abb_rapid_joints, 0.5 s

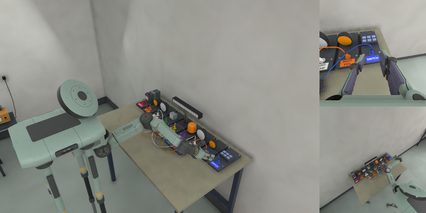R joints 7 109 93 85 124 82 -86, 773 -477 145, 78 -15 -60, -19 -98 0, 40. Torso joints 617. Base. Camera -176 -1238 1301, 49 68 -55, 80 -60 -1
MoveAbsJ [7.4,108.9,93.2,85.3,123.7,81.9,-85.9], vmax, fine, tool0;
g_MoveTo 40.4;
Set_torso [617.0];
Set_base [0.0,0.0,0.0];

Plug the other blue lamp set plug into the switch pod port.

MoveAbsJ [8.5,110.6,86.8,93.5,119.4,93.1,-90.3], vmax, fine, tool0;
